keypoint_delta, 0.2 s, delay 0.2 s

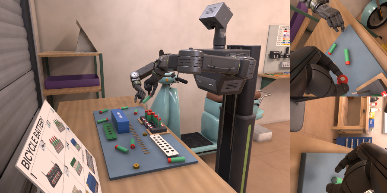R -52 405 1387, -35 76 -54, 84 0 -55, 13, tips 13 21 105, 13 58 106, 5 36 62, -8 34 55, -18 32 50. L 29 303 1164, -19 96 -21, 47 -10 -88, 5, tips 12 -28 104, 13 -53 105, 6 -37 53, -8 -34 48, -18 -34 44. Base. Camera 461, 0 26 97, 100 1 0

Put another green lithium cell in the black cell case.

R500500499504500499496500504t500500500i500500500m500500500r500500499l500500500 L455473407590506576588503563t502484495i503515495m500500499r499499499l500498499 B500500500
